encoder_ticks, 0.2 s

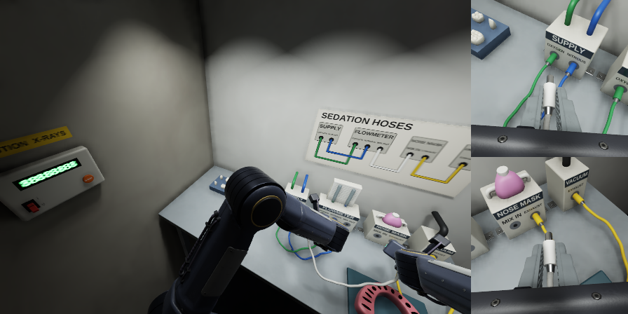R joints -20 25 -28 115 65 -26 125, 556 -327 165, 69 -37 -62, -47 -88 0, 14. L joints -43 49 -6 94 100 -58 118, 564 14 163, 70 37 -61, 46 -89 0, 14. Torso joints 539. Base. Camera 52 42 718, 74 41 -53, 48 -88 0
1815,2330,1730,3360,2789,1754,3466,14,1563,2609,1984,3119,3187,1385,3388,14,539,0,0,2048

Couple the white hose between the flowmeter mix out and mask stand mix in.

1911,2329,1766,3324,2628,1845,3513,0,1560,2663,2008,3042,3169,1419,3338,0,539,0,0,2048
